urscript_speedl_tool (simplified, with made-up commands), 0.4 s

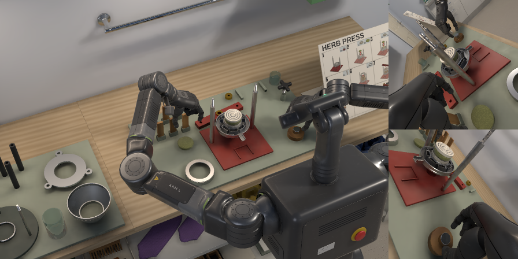R 343 1370 1260, 0 100 -1, -82 0 58, 22, tips 15 21 124, 15 72 125, 6 43 74, -10 40 66, -21 39 59. L -30 1329 1240, 1 100 1, -94 1 -33, 45, tips 15 -6 124, 15 -88 126, 6 -44 74, -10 -40 66, -21 -39 60. Base. Camera 1434, -1 74 67, 100 1 0

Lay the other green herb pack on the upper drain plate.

right: speedl(in_tool([0.000, 0.001, 0.000, 0.00, 0.00, 0.00]), a=5)
right: rq_move(197)
right: set_thumb([0.000, 0.000, 0.000])
right: set_index([0.000, 0.000, 0.000])
right: set_middle([0.000, 0.000, 0.000])
right: set_ring([0.000, 0.000, 0.000])
right: set_little([0.000, 0.000, 0.000])
left: speedl(in_tool([0.033, 0.034, 0.108, 0.00, 0.02, 0.43]), a=5)
left: rq_move(136)
left: set_thumb([0.000, 0.000, 0.000])
left: set_index([0.000, 0.000, 0.000])
left: set_middle([0.000, 0.000, 0.000])
left: set_ring([0.000, 0.000, 0.000])
left: set_little([0.000, 0.000, 0.000])
set_base([0.000, 0.000, 0.000])
